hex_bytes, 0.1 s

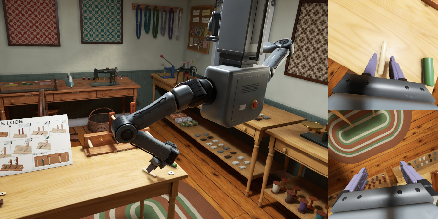R 515 407 1840, -13 99 7, -25 -10 96, 94. L -26 790 1254, -43 82 38, 66 0 75, 34. Base. Camera 836, 2 33 95, 100 -6 0

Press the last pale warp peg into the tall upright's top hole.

8008008008008008000007F57FE863800800800A26800800800
